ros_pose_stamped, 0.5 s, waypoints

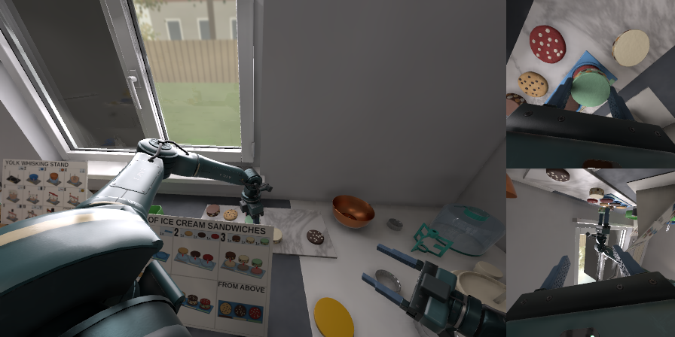R 477 -25 209, 19 97 -16, -94 14 -30, 80. L 483 372 79, 1 0 -100, -46 -89 0, 62. Base. Head 39 30. Camera 99 57 617, 67 54 -50, 63 -78 0
right_pose: {position: {x: 0.4766, y: -0.0246, z: 0.2089}, orientation: {x: -0.568, y: 0.505, z: 0.329, w: 0.560}}
right_gripper: {position: 0.0800}
left_pose: {position: {x: 0.4829, y: 0.3720, z: 0.0793}, orientation: {x: -0.972, y: 0.237, z: -0.005, w: 0.000}}
left_gripper: {position: 0.0621}
base: {forward: 0.0000, left: 0.0000, turn_left: 0.000}
head: {pan: 0.680, tilt: 0.523}

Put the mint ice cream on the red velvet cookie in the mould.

right_pose: {position: {x: 0.4769, y: -0.0248, z: 0.2088}, orientation: {x: -0.568, y: 0.505, z: 0.329, w: 0.561}}
left_pose: {position: {x: 0.4781, y: 0.3816, z: 0.0732}, orientation: {x: -0.975, y: 0.222, z: -0.002, w: 0.003}}
left_gripper: {position: 0.0592}
head: {pan: 0.679, tilt: 0.523}
